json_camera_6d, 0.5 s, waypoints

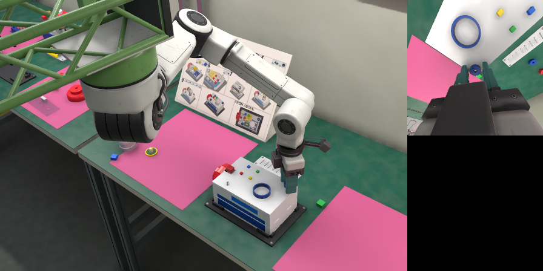R 231 130 1314, 8 77 64, -16 -62 77, 35. Base. Camera 1068, -8 -77 -64
{"arm": {"position": [0.231, 0.130, 1.314], "rotation": [-0.984, 0.163, -0.073, -0.160, -0.622, 0.766], "gripper": 0.035}, "base": [0.000, 0.000, 0.000]}

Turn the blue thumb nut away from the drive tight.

{"arm": {"position": [0.231, 0.131, 1.314], "rotation": [-0.492, 0.591, -0.640, -0.867, -0.264, 0.422], "gripper": 0.035}, "base": [0.000, 0.000, 0.000]}
